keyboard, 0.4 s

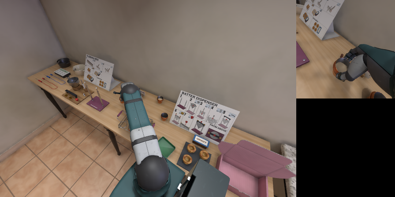R -236 836 841, -37 93 6, 16 0 99, 50, tips 16 14 124, 22 79 125, 4 79 125. Base. Head -52 45. Camera 935, 0 71 71, 100 0 0

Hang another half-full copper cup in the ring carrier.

> d60 r50 s44 e4 x15
